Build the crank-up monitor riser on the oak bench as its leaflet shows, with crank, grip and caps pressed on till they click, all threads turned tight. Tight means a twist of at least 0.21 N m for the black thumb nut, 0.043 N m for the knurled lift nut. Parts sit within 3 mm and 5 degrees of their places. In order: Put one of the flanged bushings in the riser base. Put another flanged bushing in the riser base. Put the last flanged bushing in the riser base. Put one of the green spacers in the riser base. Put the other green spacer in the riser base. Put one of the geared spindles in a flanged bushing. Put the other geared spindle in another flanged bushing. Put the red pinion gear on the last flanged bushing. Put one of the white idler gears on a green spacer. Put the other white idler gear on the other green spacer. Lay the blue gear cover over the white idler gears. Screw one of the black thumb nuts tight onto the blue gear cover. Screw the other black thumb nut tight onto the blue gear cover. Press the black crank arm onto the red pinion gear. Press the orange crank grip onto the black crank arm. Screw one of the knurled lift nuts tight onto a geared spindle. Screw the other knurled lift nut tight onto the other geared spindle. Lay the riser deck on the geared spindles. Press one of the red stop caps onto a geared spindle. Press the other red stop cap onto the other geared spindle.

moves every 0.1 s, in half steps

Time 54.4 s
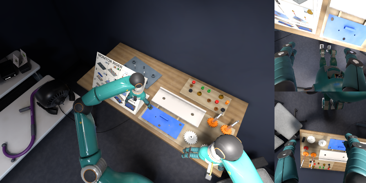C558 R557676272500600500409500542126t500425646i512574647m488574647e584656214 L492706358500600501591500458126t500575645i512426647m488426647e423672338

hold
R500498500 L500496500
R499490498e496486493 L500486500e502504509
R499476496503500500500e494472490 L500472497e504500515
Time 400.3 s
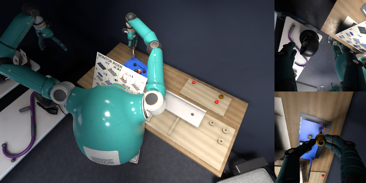C558 R485710486503600500555498584022t500480644i512519646m488519646e518660420 L365664438500600500599500483126t500575645i512426647m488426647e326640384

R499518503498614501500
R501518502500616500500
R501518502499614498500
R502518504498614501500
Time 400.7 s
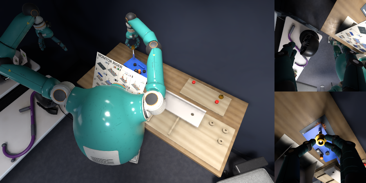C558 R485711487503600500599497517022t500480644i512519646m488519646e517659420 L365664438500600500599500483126t500575645i512426647m488426647e326640384

R500518504498614501500
R502518504500614500500e497500499
R501518502499614498500e500498500
R503518503500616500500e503502501
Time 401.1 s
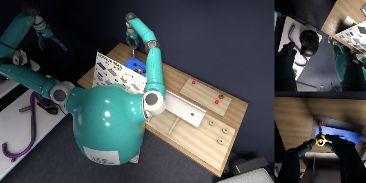C558 R485711487502600499579498438022t500480644i512519646m488519646e516658420 L365664438500600500599500483126t500575645i512426647m488426647e326640384

R503518503500614500500e505506502
R503518503500614500500e503504501
R503518503498614501500e503504501
R503518501498614501500
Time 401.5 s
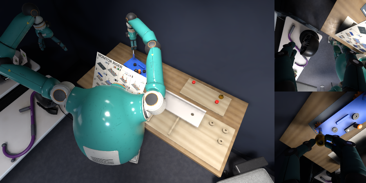C558 R485711487501600499509499400023t500479645i512519646m488519646e516658420 L365664438500600500599500483126t500575645i512426647m488426647e326640384

R504518500499616498500
R504518500499614498500
R503518501499614498500
R504518500498616501500
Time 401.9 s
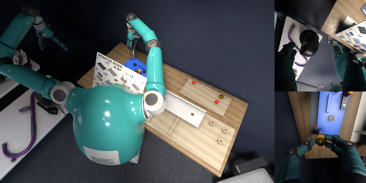C558 R486712487501600500432501426023t500479645i512520646m488519646e517657420 L365664438500600500599500483126t500575645i512426647m488426647e326640384

R504518498498614501500
R504518498499614498500
R502518499499614498500
R502518499499614498500
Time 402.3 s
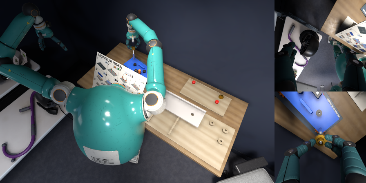C558 R486712487501600501400501501023t500479645i512520646m488519646e518656419 L365664438500600500599500483126t500575645i512426647m488426647e326640384

R501518497497614499500
R501518497498608501500
R502518499498568501500
R502516499497526499500
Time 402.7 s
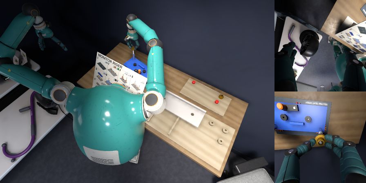C558 R486713487501600501423500564023t500479645i512520646m488519646e518655419 L365664438500600500599500483126t500575645i512426647m488426647e326640384

hold
hold
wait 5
R502510499
R502504499500492500500
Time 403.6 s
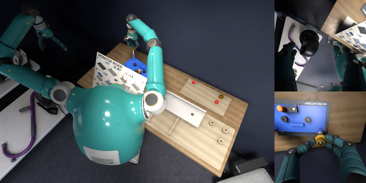C558 R486712487501600500425501566023t500479645i512520646m488519646e518655419 L365664438500600500599500483126t500575645i512426647m488426647e326640384

R500502500500454500500
R501502502498414501500
R501502502498392501500m500497499
R500504500500388500500
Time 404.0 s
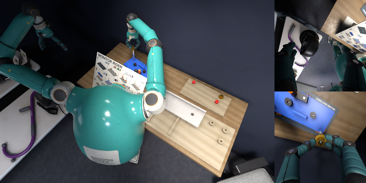C558 R486712487501600500402501518023t500480645i512520646m488519646e518656419 L365664438500600500599500483126t500575645i512426647m488426647e326640384

R501504502500388500500
R501504502500388500500
R501504502500388500500
R500504500500388500500
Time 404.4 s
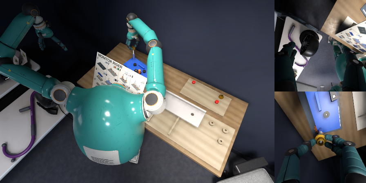C558 R486712487501600500420500440022t500480645i512520646m488519646e517657420 L365664438500600500599500483126t500575645i512426647m488426647e326640384

R501504502500388500500
R499504503500388500500
R498504501500388500500
R497504499500388500500
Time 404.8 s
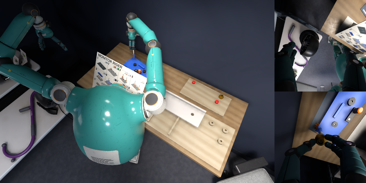C558 R486711487501600500491500400022t500480645i512520646m488519646e516658420 L365664438500600500599500483126t500575645i512426647m488426647e326640384

R500504500498388501500
R500504500500388500500
R498504501500388500500
R500504500500388500500
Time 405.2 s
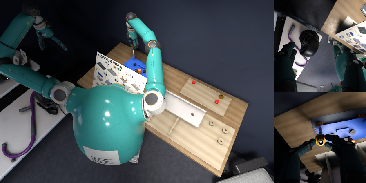C558 R485711487502600499567498426022t500480645i512520646m488519646e516659420 L365664438500600500599500483126t500575645i512426647m488426647e326640384

R499504498500388500500
R502504499500388500500
R502506499500388500500
R500506500500390500500i500496499
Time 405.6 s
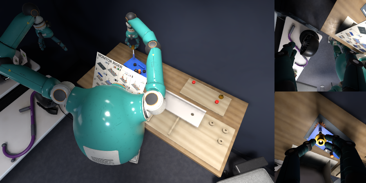C558 R485710487502600499600498499022t500480645i512520646m488519646e516659420 L365664438500600500599500483126t500575645i512426647m488426647e326640384

R500506500500388500500
R502506499498386501500
R502506499498386501500
R502506499500388500500
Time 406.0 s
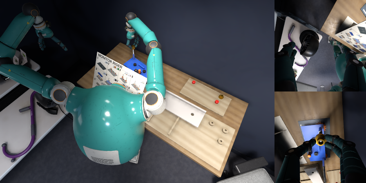C558 R485710487502600500575499566022t500480645i512520646m488519646e517659420 L365664438500600500599500483126t500575645i512426647m488426647e326640384

R502506499500388500500
R503506501500396500500
R503508501500434500500
R500510500
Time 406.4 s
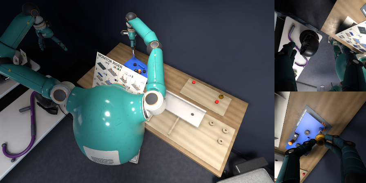C558 R486710486502600501506499600022t500480645i512520646m488519646e519660420 L365664438500600500599500483126t500575645i512426647m488426647e326640384

R500512500
R500516500498510501500
R501516502498548501500
R499516503500590500500
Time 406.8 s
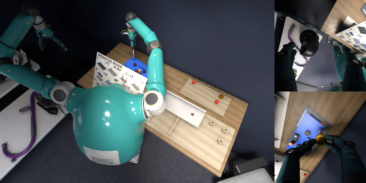C558 R486710486502600500518499598023t500480644i512519646m488519645e518660420 L365664438500600500599500483126t500575645i512426647m488426647e326640384

R499516503499610498500
R498516501497614499500
R499516503498614501500
R499516503500614500500
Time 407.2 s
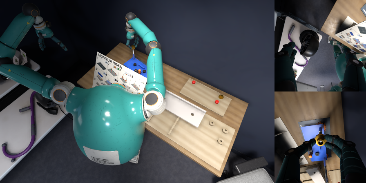C558 R485711487502600499584499555023t500480644i512519646m488519645e517660420 L365664438500600500599500483126t500575645i512426647m488426647e326640384

R501516502499614498500
R501516502499614498500
R502516504500616500500
R502516504500614500500
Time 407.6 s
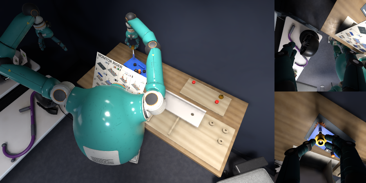C558 R485711487502600499597498476023t500480644i512519646m488519645e516659420 L365664438500600500599500483126t500575645i512426647m488426647e326640384

R502516504500614500500e498498501
R502516504499614498500
R503516503497616499500
R503516501498616501500
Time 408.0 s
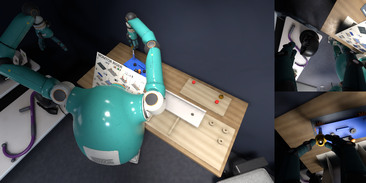C558 R485711487502600499548498412023t500480644i512519646m488519645e515659420 L365664438500600500599500483126t500575645i512426647m488426647e326640384

R504516500500614500500
R504516500499614498500
R503516501499614498500
R503516501500614500500
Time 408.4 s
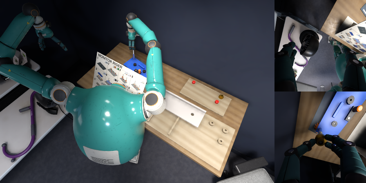C558 R486712487501600499467500405023t500480644i512519646m488519645e516658420 L365664438500600500599500483126t500575645i512426647m488426647e326640384

R504516500500614500500
R504516498498614501500
R502516499498614501500
R502518499497614499500
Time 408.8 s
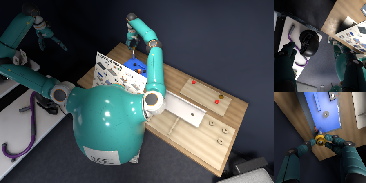C558 R486712487500600500413500451023t500480644i512519646m488519645e518657420 L365664438500600500599500483126t500575645i512426647m488426647e326640384

R502518499497616499500
R501516497499614498500
R501516497499612498500
R502516499500606500500
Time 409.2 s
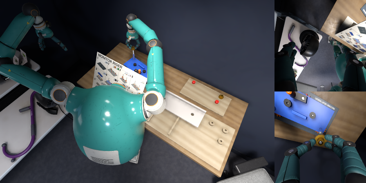C558 R486712487502600501409501541023t500480644i512519646m488519645e518656419 L365664438500600500599500483126t500575645i512426647m488426647e326640384

R502516499498568501500
R502516499498528501500
hold
hold
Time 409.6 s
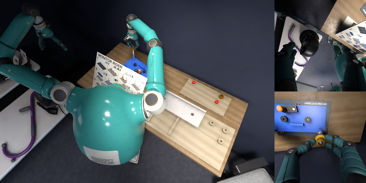C558 R486713487501600501425500566023t500480644i512519646m488519645e518655419 L365664438500600500599500483126t500575645i512426647m488426647e326640384

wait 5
R500508500
R500500500i500497500
R500494500
R500488500
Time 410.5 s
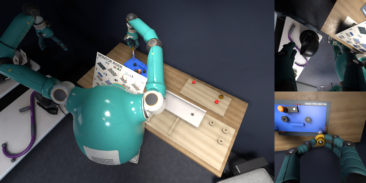C558 R486711487501600500425501566019t500482644i512518646m488518645e518655419 L365664438500600500599500483126t500575645i512426647m488426647e326640384

R499490498500500500500m500497500
Rt500496502i500502501m500503502
R500502500
Rm500503501
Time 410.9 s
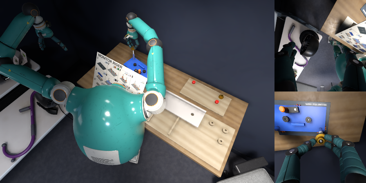C558 R486710487501600500424501566023t500480646i512519647m488519647e518654419 L365664438500600500599500483126t500575645i512426647m488426647e326640384

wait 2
R500500500 L500500500
R500500500500490500500
R500500500500452500500
R501500502500412500500
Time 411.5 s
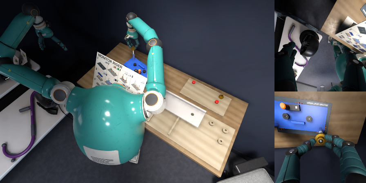C558 R486710487501600500415501553024t500479646i512519647m488520647e518654419 L365664438500600500599500483126t500575645i512426647m488426647e326640384

R503502501500394500500
R501502502498390501500
R501502502500390500500
R499502503500388500500
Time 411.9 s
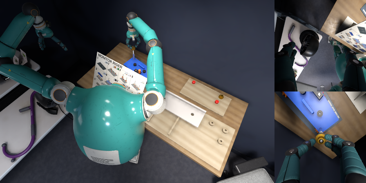C558 R486710487501600500403501477024t500479646i512519647m488520647e517656419 L365664438500600500599500483126t500575645i512426647m488426647e326640384

R501500502500388500500
R499502503500388500500
R498502501500390500500
R498502501500388500500
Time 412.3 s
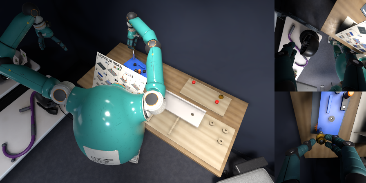C558 R486710487501600499451500413024t500479646i512519647m488520647e516657420 L365664438500600500599500483126t500575645i512426647m488426647e326640384

R498502501500388500500
R498502501500390500500
R500502500500388500500
R500500500500388500500
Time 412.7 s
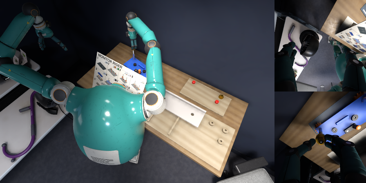C558 R486710487502600499531499405024t500479646i512519647m488520647e515658420 L365664438500600500599500483126t500575645i512426647m488426647e326640384

R497500499500388500500
R497500499500388500500
R499500498500388500500
R500500500501388502500
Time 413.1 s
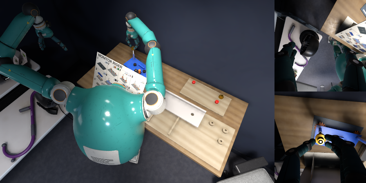C558 R485710487502600499591497459024t500479646i512519647m488520647e516659420 L365664438500600500599500483126t500575645i512426647m488426647e326640384

R500500500499390503500
R499502498500390500500
R499502498500390500500
R502500499500388500500
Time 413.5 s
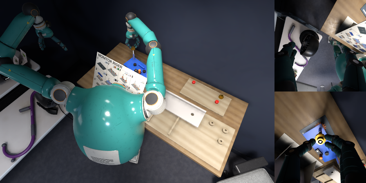C558 R485710487502600500592498539024t500479646i512519647m488520647e517659420 L365664438500600500599500483126t500575645i512426647m488426647e326640384

R502500499498388501500
R501500497498388501500
R501502497501390502500
R502500499501396502500t500505500i500496500m500495500
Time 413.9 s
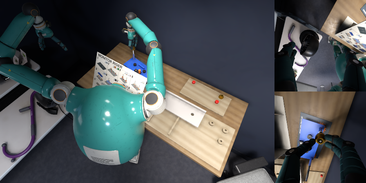C558 R485710487502600499543500590024t500479646i512519647m488520647e518660420 L365664438500600500599500483126t500575645i512426647m488426647e326640384

R503502501500436500500t500505498i500496499m500496499
Rt500516494i500488496m500488496
R500506500t500505499i500497499m500497499
R500506500500510500500t500510497i500492498m500492498
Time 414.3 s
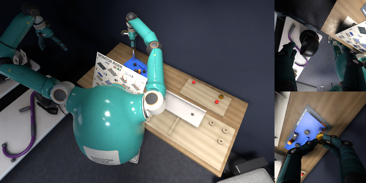C558 R486711487502600500506500600010t500487644i512514645m488513645e518660420 L365664438500600500599500483126t500575645i512426647m488426647e326640384

R500506500500548500500t500513495i500489496m500491497
R498506501500588500500t500511495i500491497m500492497
R498506501500608500500t500509497i500493498m500494498
R498506501500614500500t500506498i500495499m500496499
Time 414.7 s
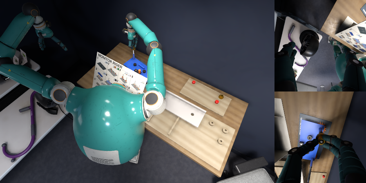C558 R485711487502600500556499583008t500488644i512513645m488513645e518660420 L365664438500600500599500483126t500575645i512426647m488426647e326640384

R499506503500614500500t500504498i500496499m500497499
R499506503500614500500t500503499i500497499m500498500
R501506502500612500500t500501500i500498500m500499500
R501506502500612500500i500499500m500500501
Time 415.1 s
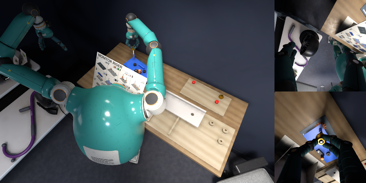C558 R485712487502600500599498515010t500486644i512514646m488513646e518660420 L365664438500600500599500483126t500575645i512426647m488426647e326640384

R501506502500614500500
R501506502498614501500t500501499m500501500
R501506502498614501500i500501500
R501506502499614498500t500501500
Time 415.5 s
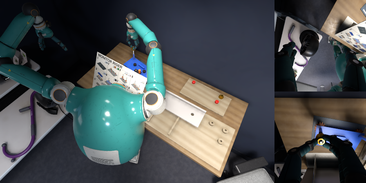C558 R485712487501600499577499437011t500485645i512513646m488513646e517660420 L365664438500600500599500483126t500575645i512426647m488426647e326640384

R501506502499612498500
R501506502500612500500t500504499i500498500m500498500
R503506501500614500500t500505498i500497500m500497500
R503506501500614500500
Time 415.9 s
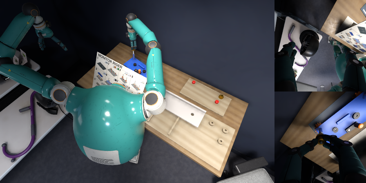C558 R486712487501600500517499401011t500486645i512514646m488514646e516660420 L365664438500600500599500483126t500575645i512426647m488426647e326640384

R503506501499614498500t500503499i500499500m500498500e499492498
R502508499499614498500t500502499m500499500
R502508499500614500500i500500501
R502508499500614500500t500501499i500501500m500501500
